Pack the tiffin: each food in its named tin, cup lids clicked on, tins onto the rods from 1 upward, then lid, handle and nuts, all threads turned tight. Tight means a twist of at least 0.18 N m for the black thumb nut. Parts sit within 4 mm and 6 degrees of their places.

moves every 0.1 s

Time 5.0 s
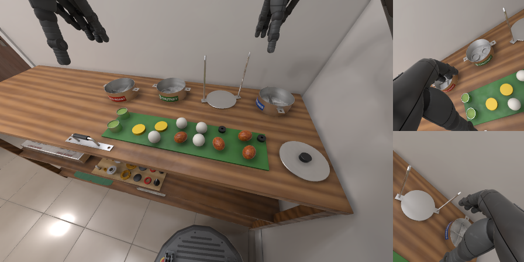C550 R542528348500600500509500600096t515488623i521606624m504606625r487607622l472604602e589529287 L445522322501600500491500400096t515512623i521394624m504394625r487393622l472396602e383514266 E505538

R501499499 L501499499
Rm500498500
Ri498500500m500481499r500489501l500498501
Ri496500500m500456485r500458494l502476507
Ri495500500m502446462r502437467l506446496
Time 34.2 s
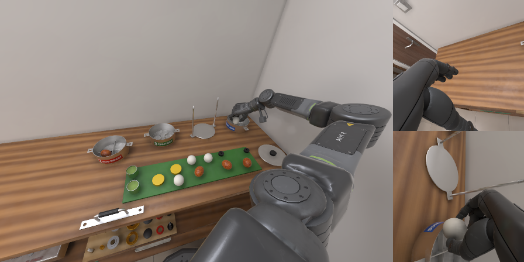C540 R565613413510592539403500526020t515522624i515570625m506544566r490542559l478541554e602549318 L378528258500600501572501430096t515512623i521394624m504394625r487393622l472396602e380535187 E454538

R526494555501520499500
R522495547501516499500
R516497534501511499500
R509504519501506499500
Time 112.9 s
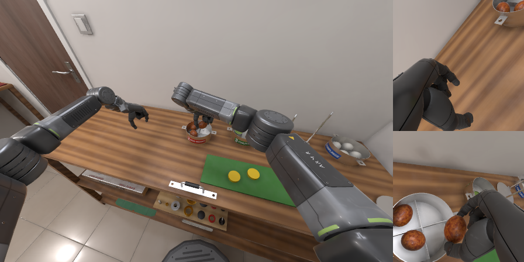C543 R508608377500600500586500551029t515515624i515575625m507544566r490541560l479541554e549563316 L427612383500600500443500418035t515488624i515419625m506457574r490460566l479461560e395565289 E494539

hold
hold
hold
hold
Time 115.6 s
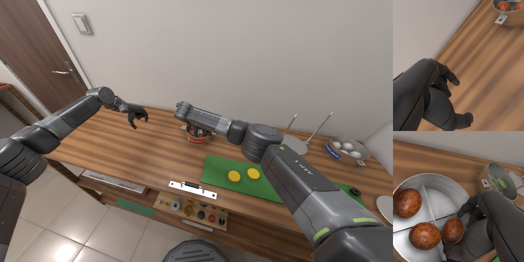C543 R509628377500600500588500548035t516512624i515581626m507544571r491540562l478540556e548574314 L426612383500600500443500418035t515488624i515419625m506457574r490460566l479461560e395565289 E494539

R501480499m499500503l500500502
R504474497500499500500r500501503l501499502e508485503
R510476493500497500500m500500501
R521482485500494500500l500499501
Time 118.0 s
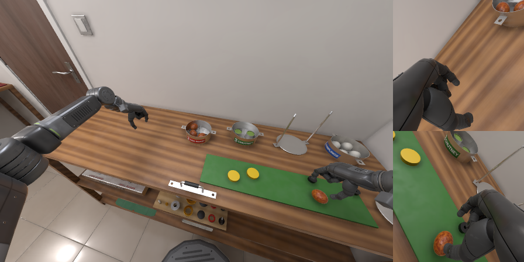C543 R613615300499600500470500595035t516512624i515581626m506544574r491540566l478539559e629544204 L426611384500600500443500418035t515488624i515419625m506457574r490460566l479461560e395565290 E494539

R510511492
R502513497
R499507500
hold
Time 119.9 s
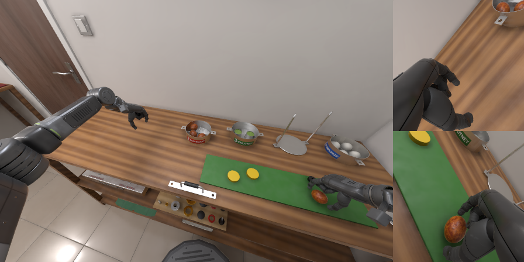C543 R615629298500600500467500595041t515508624i515585626m506544574r491540566l478539559e630545207 L426612384500600500443500418035t515488624i515419625m506457574r490460566l479461560e395565290 E494539

hold
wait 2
Rt500505500i500496500
hold
Rt500505500i500496500
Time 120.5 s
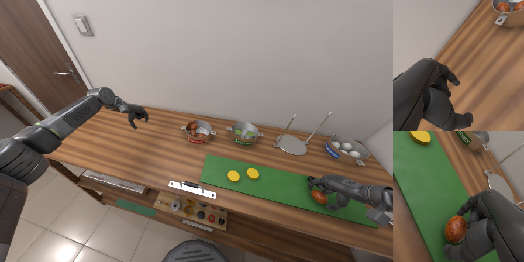C543 R615629298500600500467500595036t515512624i515582626m506544574r491540566l478539559e631545207 L426612384500600500443500418035t515488624i515419625m506457574r490460566l479461560e395565290 E494539

Rt500504500i500495500
Ri500495500
Rt500503500i500495500
Rt500504500i500499500
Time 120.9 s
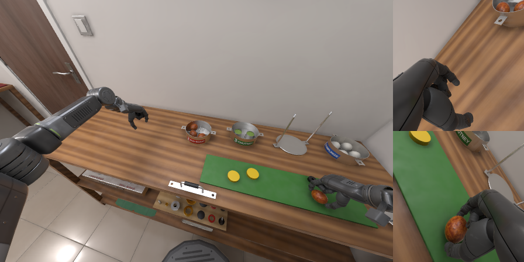C543 R615629298500600500467500595030t515516624i515577626m506544574r491540566l478539559e631545207 L426612384500600500443500418035t515488624i515419625m506457574r490460566l479461560e395565290 E494539

Rt500503500i500496500r500500499
Rt501505499i501494499m500500497r500500497l501500498
hold
Rt501506499i501493499m500500497r500500497l501500497
Rt500507500m500500497r499500497
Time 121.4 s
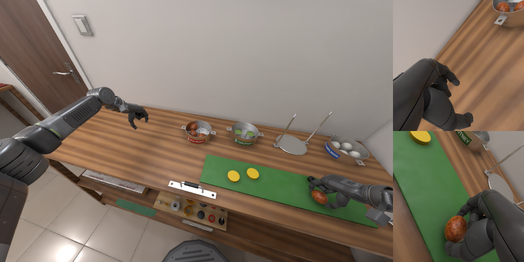C543 R615629298500600500467500595029t515516624i515576625m506544571r491540563l479539556e631545207 L426612384500600500443500418035t515488624i515419625m506457574r490460566l479461560e395565290 E494539

R499494500m500500497l500500498
R499484500m500500497r500501498l500501498
R495478503
R487481511
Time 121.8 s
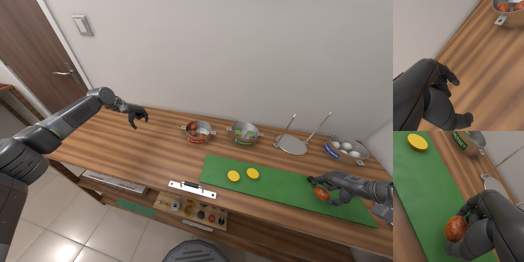C543 R614623300500600500467500595029t515516625i515576625m506544567r490541560l479540554e630544206 L426612384500600500443500418035t515488624i515419625m506457574r490460566l479461560e395565290 E494539

R475487521500499500500t500506499m500501499r499501498l500501499e507503519
R463492532499498500500e512509534
R456493539500498500500
R452494542500498500500
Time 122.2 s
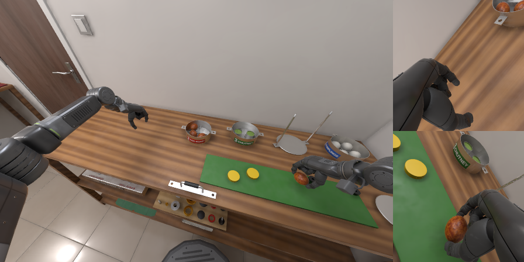C543 R598619314500600500465500594029t515516624i515576625m506545567r490542559l478541553e634547219 L426612384500600500443500418035t515488624i515419625m506457574r490460566l479461560e395565290 E494539

R451494543500497500500
R450494543500497500500
R450493543501497500500
R451493542501497500500
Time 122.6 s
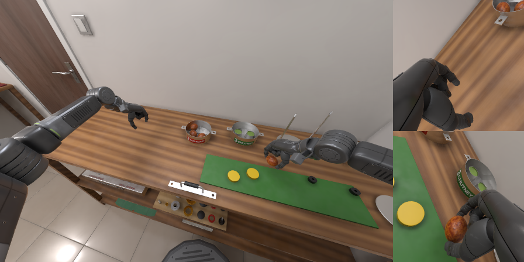C543 R577617332500600499460501592029t515516624i515576625m506545567r490542559l478541553e635556246 L426612384500600500443500418035t515488624i515419625m506457574r490460566l479461560e395565289 E494539

R451493542501497500500
R451493542501497500500e478514563
R452493541501497500500e473509560
R452493541501497500500
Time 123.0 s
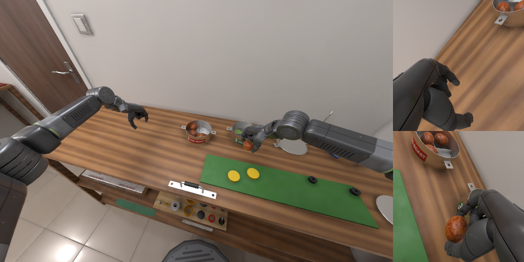C543 R557615351500600500456501590029t515516624i515576625m506545567r490542559l478541553e627562273 L426611383500600500443500418035t515488624i515419625m506457574r490460566l479461560e395565289 E494539

R450493541500497500500
R450493542500497500500
R451493542501496500500
R452494542
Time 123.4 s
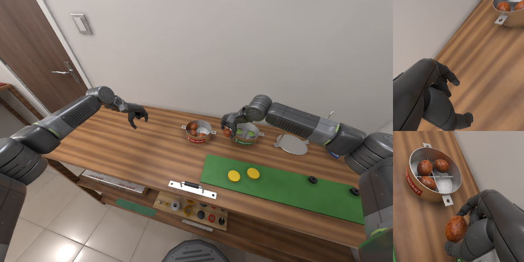C543 R535612369500600499452501588029t515516624i515576625m506545567r490542559l478541553e610565295 L426611383500600500443500418035t515488624i515419625m506457574r490460566l479461560e395565289 E494539

R453494541501498500500
R452494541501497500500e444498535
R456494538e446496528
R465496531e454497520
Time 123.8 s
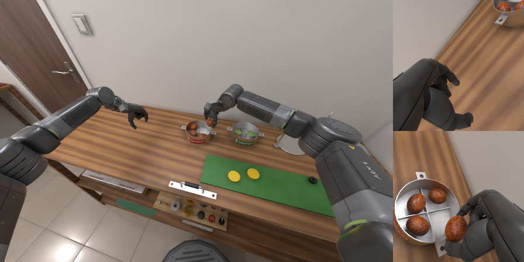C543 R516611386501600499449501586029t515516624i515576625m506545567r490542559l478541553e587564309 L426612383500600500443500418035t515488624i515419625m506457574r490460566l479461560e395565288 E494539

R476501521501499500500
R489507511
R498509503
R502506500
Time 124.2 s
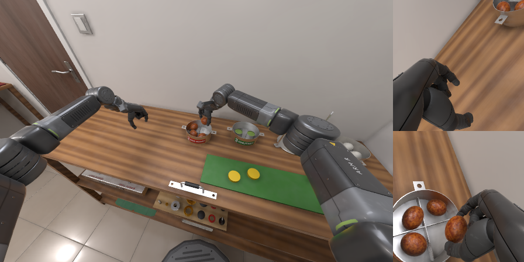C543 R511614391501600499449501586029t515516624i515576625m506545567r490542559l478541553e577565313 L426611383500600500443500418035t515488624i515419625m506457574r490460566l479461560e395565288 E494539

R501501499
hold
hold
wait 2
R502498498
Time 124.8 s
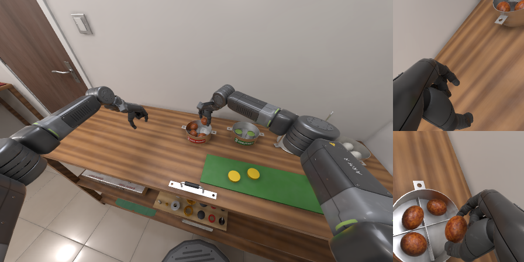C543 R511614391501600500449501586029t515516624i515576625m506545567r490542559l478541553e577565313 L426611383500600500443500418035t515488624i515419625m506457574r490460566l479461560e395565288 E494539

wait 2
R501499499
hold
R501500499
R501506499500501501500
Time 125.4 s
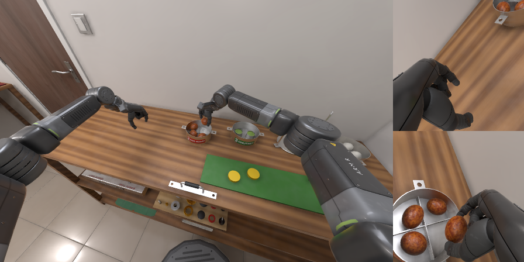C543 R511614391501600500449501586029t515516624i515576625m506545567r490542559l478541553e578566313 L426611383500600500443500418035t515488624i515419625m506457574r490460566l479461560e395565288 E494539

R502515499500502501500
R502522499500502500500
R501524499501502500500
R500521499
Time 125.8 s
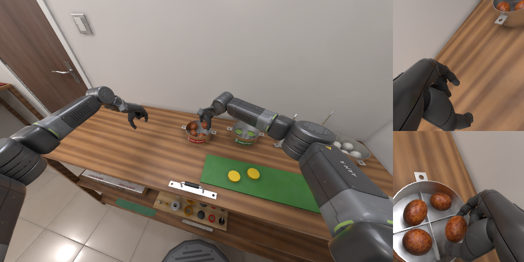C543 R512623391500600500451500587029t515516624i515576625m506545567r490542559l478541553e578570312 L426611383500600500443500418035t515488624i515419625m506457574r490460566l479461560e395565288 E494539

R500516498
R500508498
hold
hold
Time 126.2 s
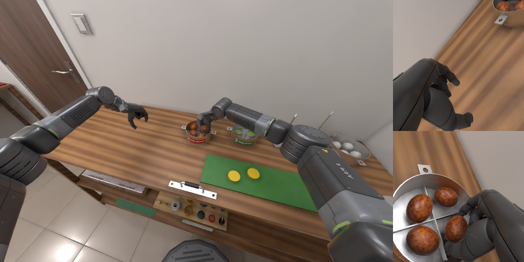C543 R512627391500600500451500587029t515516624i515576625m506545567r490542559l478541553e577572312 L426611383500600500443500418035t515488624i515419625m506457574r490460566l479461560e395565288 E494539

Rt501505500i500495500
Rt500502500i500498500
Rt500499500i500501500
Rt500499500
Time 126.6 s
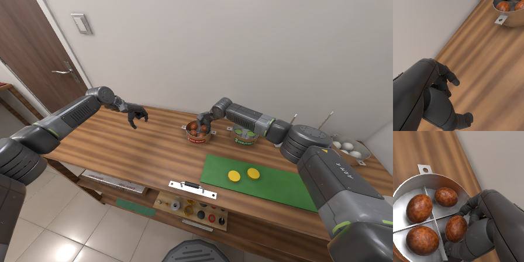C543 R512627391500600500451500587030t515515624i515577626m506545567r490542559l478541553e577572312 L426611383500600500443500418035t515488624i515419625m506457574r490460566l479461560e395565288 E494539

R501499499t500498500i500501500
Rt500497500i500502500
Rt500496500i500503500
hold
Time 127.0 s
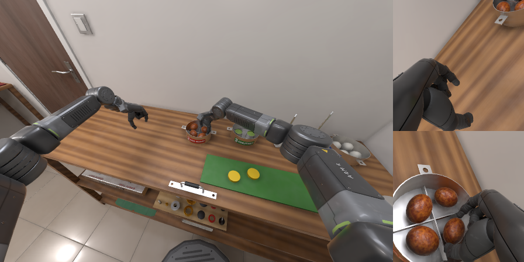C543 R512627391500600500451500587034t515512624i515579626m506545567r490542559l478541553e577572312 L426611383500600500443500418035t515488624i515419625m506457574r490460566l479461560e395565288 E494539

hold
hold
R501497499
R501487499
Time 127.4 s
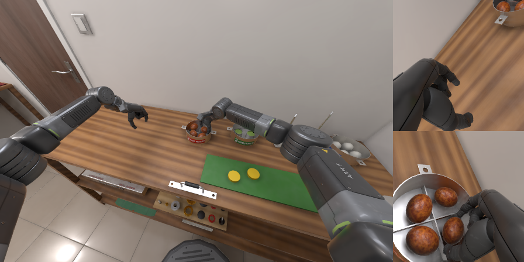C543 R512627391500600500451500587036t515511624i515580626m506545567r490542559l478541553e578572312 L426611383500600500443500418035t515488624i515419625m506457574r490460566l479461560e395565288 E494539

R501475499t500501500m500500502r500500502l500500502e501486502
R504472493i500501500m500499505r500498503
R510476485m500499505r501498504
R522482471499499500500m500499505l501498503
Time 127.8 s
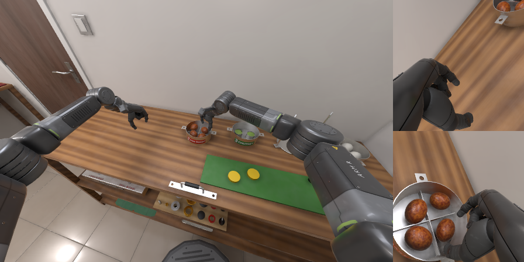C543 R514618388500600501451500587035t515512624i515581625m506544571r490540562l478541555e582568311 L426612383500600500443500418035t515488624i515419625m506457574r490460566l479461560e395565289 E494539

R532486458m500500503r500500502l501498503
R539490449500498500500r500500502l501499503
R542493444l500500502e555495465
R542496443499498500500r500500502e552493460
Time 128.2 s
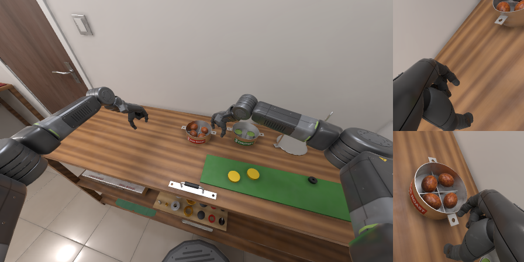C543 R529613368500600501449499586035t515512624i515581625m506544574r490539565l479539559e604566299 L426612383500600500443500418035t515488624i515419625m506457574r490460566l479461560e395565289 E494539

R541499444499497500500r500501501
R540501445
R541504443499498500500
R541506443498498500500
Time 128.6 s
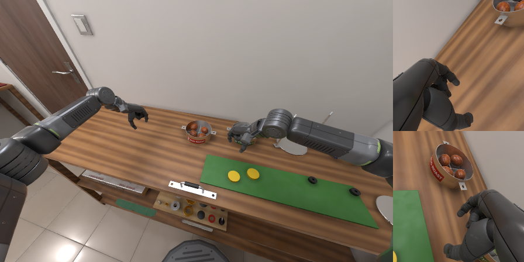C543 R546614345500600501447499585035t515512624i515581625m506544574r490540566l479539559e624563278 L426612383500600500443500418035t515488624i515419625m506457574r490460566l479461560e395565289 E494539

R539508447499498500500
R533509455499498500500
R525510464
R514513478
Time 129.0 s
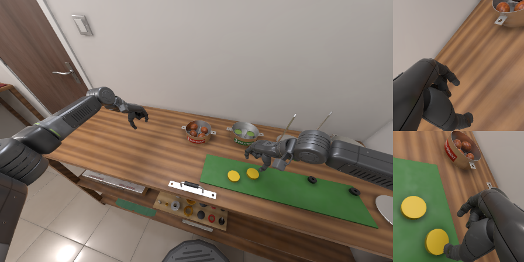C543 R560618326500600501445499583035t515512624i515581625m506544574r490540566l479539559e634559255 L426612384500600500443500418035t515488624i515419625m506457574r490460566l479461560e395565290 E494539

R505516491
R501512498
hold
hold
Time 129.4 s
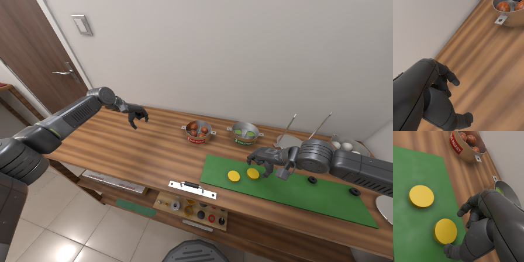C543 R562623323500600500445500583035t515512624i515581625m506544574r490540566l479539559e634559253 L426612384500600500443500418035t515488624i515419625m506457574r490460566l479461560e395565289 E494539

hold
hold
hold
R499499500
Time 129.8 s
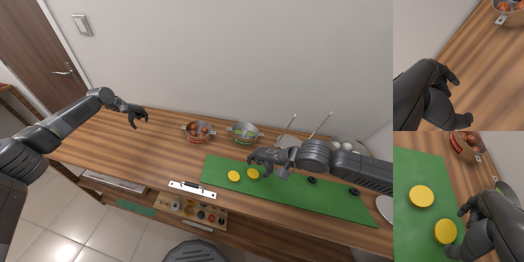C543 R562623323500600500445500583035t515512624i515581625m506544574r490540566l479539559e634559253 L426612384500600500443500418035t515488624i515419625m506457574r490460566l479461560e395565289 E494539

hold
hold
R499498499
hold
R499500499t500498500i500503500
